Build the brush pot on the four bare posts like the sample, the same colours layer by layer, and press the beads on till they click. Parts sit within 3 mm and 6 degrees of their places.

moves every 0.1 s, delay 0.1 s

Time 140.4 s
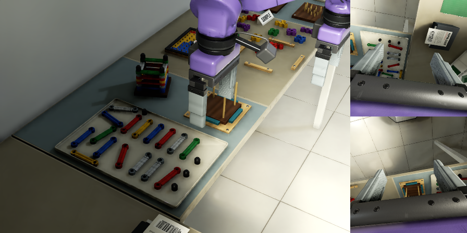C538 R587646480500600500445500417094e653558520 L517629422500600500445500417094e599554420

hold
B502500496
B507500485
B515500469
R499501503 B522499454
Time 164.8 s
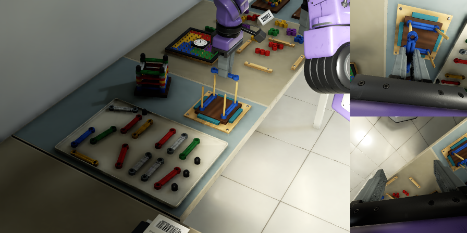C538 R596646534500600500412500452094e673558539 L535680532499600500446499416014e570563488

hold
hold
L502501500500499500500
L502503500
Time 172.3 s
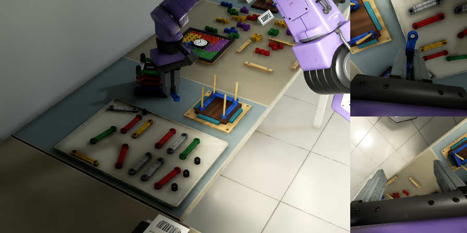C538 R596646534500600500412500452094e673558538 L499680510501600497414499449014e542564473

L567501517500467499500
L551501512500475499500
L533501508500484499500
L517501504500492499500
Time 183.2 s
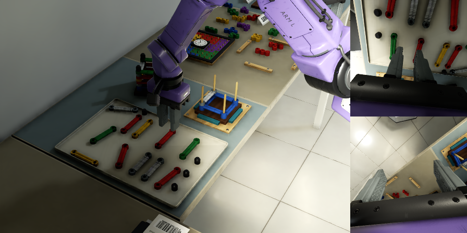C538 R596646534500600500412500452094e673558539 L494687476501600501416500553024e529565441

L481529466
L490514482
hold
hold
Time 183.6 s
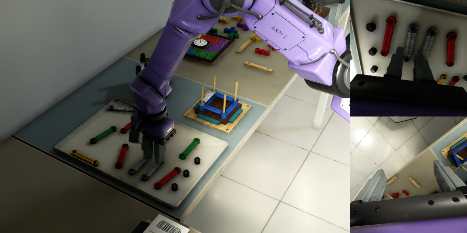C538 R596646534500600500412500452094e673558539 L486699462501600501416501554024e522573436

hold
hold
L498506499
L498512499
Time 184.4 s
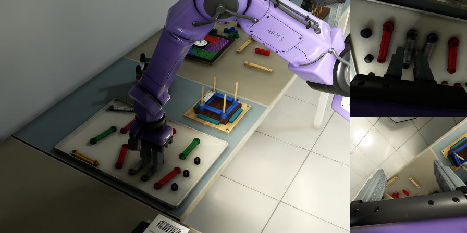C538 R596646534500600500412500452094e673558538 L485704461500600500415500553024e519576438

L500505500
L500502500500500501487
hold
hold
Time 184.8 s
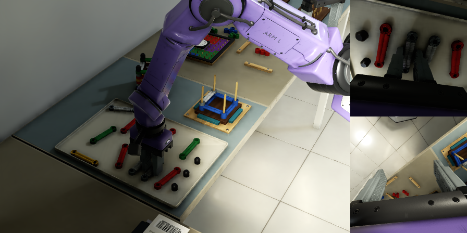C538 R596646534500600500412500452094e673558538 L485707461500600500415500553014e518578439

hold
L500499500500499500495
L500495500
L501489500
L503474502
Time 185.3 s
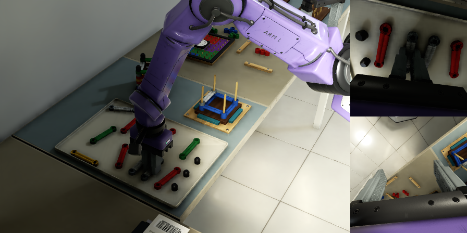C538 R596646534500600500412500452094e673558539 L485707461500600500415500553014e518578439

L507460506
L517449519e533462510
L530447532e541458523
L541454544e543462529
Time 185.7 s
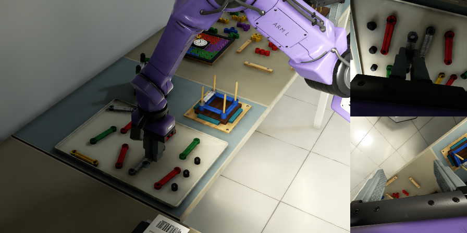C538 R596646534500600500412500452094e673558539 L487695464499600500415499553014e525569438

L548465551e539471528
L550480553500501499500e532481529
L551491553
L551498553
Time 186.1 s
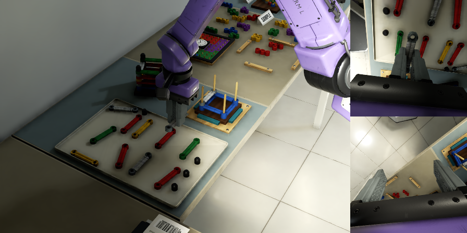C538 R596646534500600500412500452094e673558539 L502681481499600500415499553014e540557449

L551500555
L552501555
L552501554
L550501552
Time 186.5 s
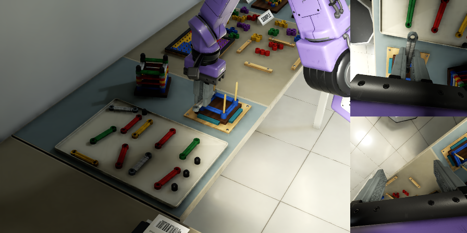C538 R596646534500600500412500452094e673558538 L520680500499600499415499553014e548555462

L547501549
L536501538
L524501525
L512501512
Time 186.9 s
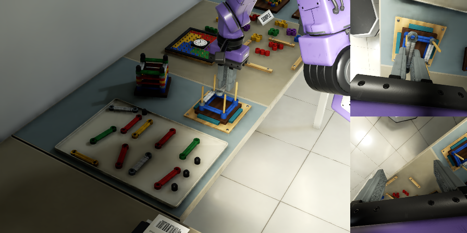C538 R596646534500600500412500452094e673558538 L534680515499600499415499553014e557557473

hold
hold
hold
hold
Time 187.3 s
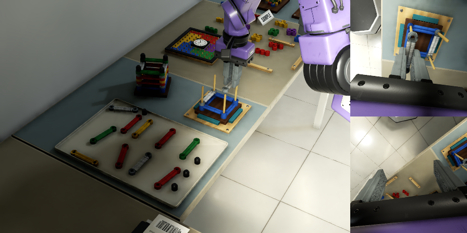C538 R596646534500600500412500452094e673558538 L539681519500600500415500553014e558557475

hold
hold
L500501500
L501504500
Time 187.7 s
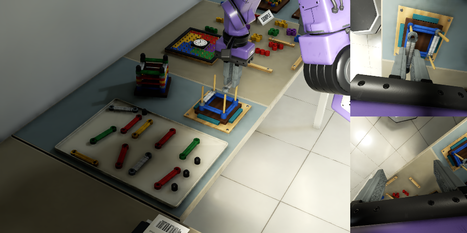C538 R596646534500600500412500452094e673558539 L539681520500600500415500553014e558557475

L501507500
L501511500
L500515500
L500519500
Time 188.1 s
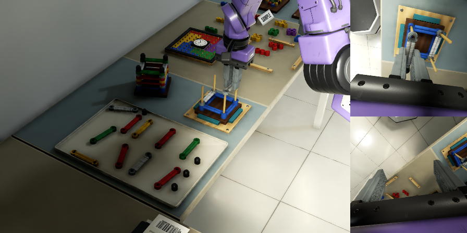C538 R596646534500600500412500452094e673558539 L539683520500600500415500553014e557558476

L500524500
L500528499
L500528499
L500525500
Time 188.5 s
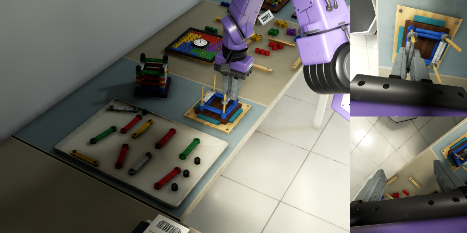C538 R596646534500600500412500452094e673558538 L539692519500600500415500553014e555563482

L500518500500501500500
L500511500500501500510
L500505500
hold
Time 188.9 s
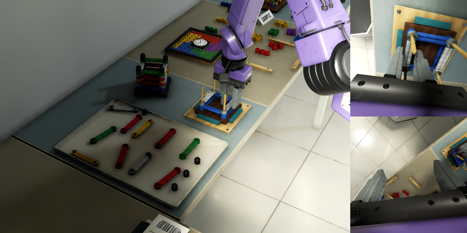C538 R596646534500600500412500452094e673558538 L539699519500600500416500554024e553567487

hold
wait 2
L500495500
L500488500
L500472500
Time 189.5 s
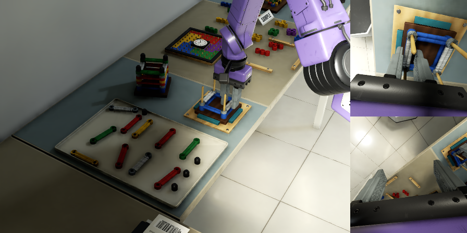C538 R596646534500600500412500452094e673558539 L539698520500600500416500554024e552567487

L499459499
L494456499
L485462497
L466476494
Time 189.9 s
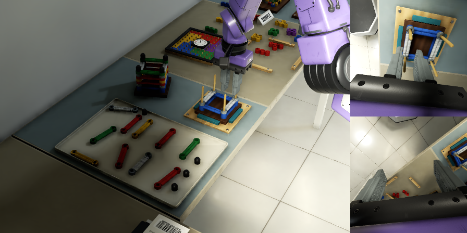C538 R596646534500600500412500452094e673558539 L538685519500600500416500554024e555560478

L447488491500499500500e477502484
L433497489e468509488
L428500487
L426501487
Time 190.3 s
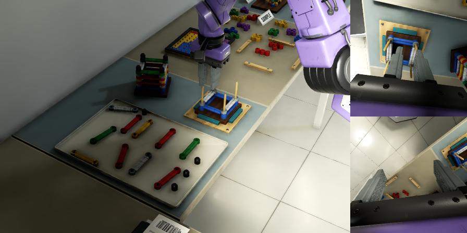C538 R596646534500600500412500452094e673558539 L519680516500600500415500553024e548559471

L426504487
L425514487
L425527487
L427541487
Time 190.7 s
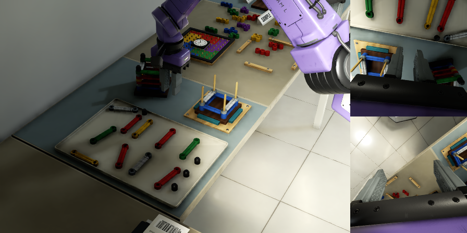C538 R596646534500600500412500452094e673558539 L493682512500600500416500554024e534567467

L432547488
L448540490500499501500
L466527494
L483513497
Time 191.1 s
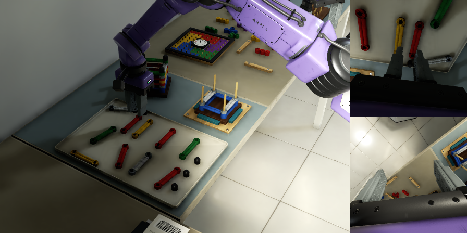C538 R596646534500600500412500452094e673558538 L471697507501600500415501553024e519584468

hold
hold
hold
hold
hold
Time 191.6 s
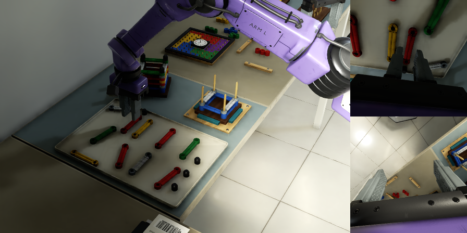C538 R596646534500600500412500452094e673558538 L468699507500600500415500553024e517588468

hold
L501499502
hold
L500500501
hold
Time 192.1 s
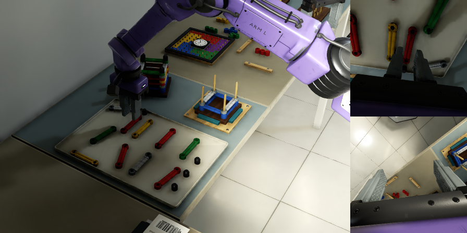C538 R596646534500600500412500452094e673558539 L468699507500600500415500553024e517588468

hold
hold
L500506499
L500512499500501500500
L500517499
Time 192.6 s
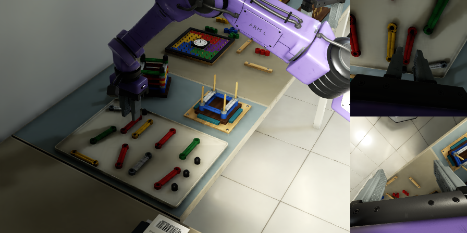C538 R596646534500600500412500452094e673558539 L468700507500600500415500553024e517589468

L500518499
L500514500
L500510500
hold
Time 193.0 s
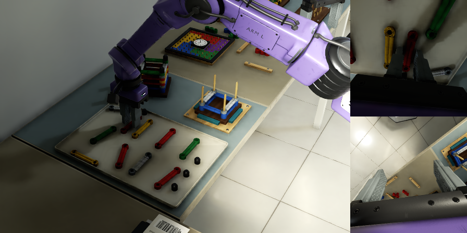C538 R596646534500600500412500452094e673558538 L468706507500600500416500554024e516593469

L500502500500500500487
hold
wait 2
L500499500500500500495
L500495500
